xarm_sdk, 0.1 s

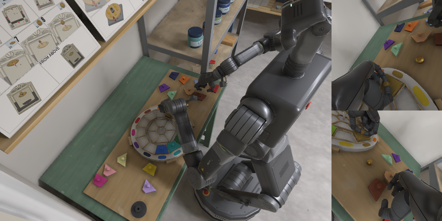R 360 -78 40, 0 1 -100, 87 50 0, 14, tips 18 26 107, 17 68 107, 6 44 74, -10 40 66, -22 39 60. L 400 163 47, 0 0 -100, -95 33 0, 3, tips 18 -33 106, 18 -57 108, 7 -45 63, -10 -43 56, -22 -42 51. Base. Camera -90 641 1051, 42 -39 -82, -73 -68 -6
right.set_servo_cartesian([359.7, -78.4, 40.2, 179.8, -0.3, 120.0])
right.set_gripper_position(128)
right.move_thumb(17.7, 26.3, 106.7)
right.move_index(17.4, 67.8, 107.4)
right.move_middle(6.3, 43.7, 74.2)
right.move_ring(-9.9, 40.1, 66.2)
right.move_little(-21.6, 38.9, 59.7)
left.set_servo_cartesian([399.7, 163.5, 47.0, 179.8, 0.1, -109.0])
left.set_gripper_position(23)
left.move_thumb(17.6, -33.4, 106.5)
left.move_index(18.4, -57.1, 108.0)
left.move_middle(6.8, -45.0, 62.7)
left.move_ring(-10.0, -43.3, 55.6)
left.move_little(-21.9, -41.8, 51.1)
base.move(0.0, 0.0, 0.0)

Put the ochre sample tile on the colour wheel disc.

right.set_servo_cartesian([360.0, -77.5, 40.4, 179.8, -0.3, 120.0])
right.move_thumb(17.7, 26.4, 106.7)
right.move_middle(6.3, 43.8, 74.3)
right.move_ring(-9.9, 40.2, 65.7)
right.move_little(-21.4, 38.8, 59.7)
left.set_servo_cartesian([400.1, 164.4, 46.3, 179.8, 0.2, -109.0])
left.set_gripper_position(0)
left.move_thumb(18.1, -39.1, 104.0)
left.move_index(19.5, -50.5, 104.6)
left.move_middle(6.8, -45.0, 62.6)
left.move_ring(-10.1, -43.6, 55.3)
left.move_little(-21.5, -41.8, 51.3)
